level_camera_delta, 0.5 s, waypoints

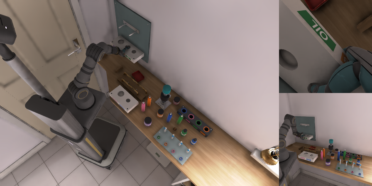R -88 1047 1061, 71 7 70, -5 100 -5, 38, tips 13 16 104, 18 68 105, 4 65 105. Base. Camera 1223, 1 86 52, 100 -1 0

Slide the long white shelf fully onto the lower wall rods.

R432488438500501500520t500488501i500506500m500509501 B500500500
